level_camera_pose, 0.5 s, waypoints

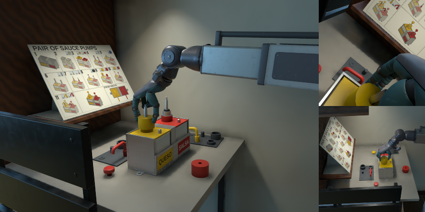R -54 218 801, 0 100 0, -85 0 53, 46, tips 15 14 122, 24 75 123, 7 75 123, -8 30 73, -16 31 64. Base. Camera 388, -1 22 98, 100 3 0
R487555450500600500415500553046t500500500i500500500m500500500r500500500l500500500 B500500500

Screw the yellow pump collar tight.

R486554450500600500502500600031t502521496i498486498m500485496r500498493l500499494
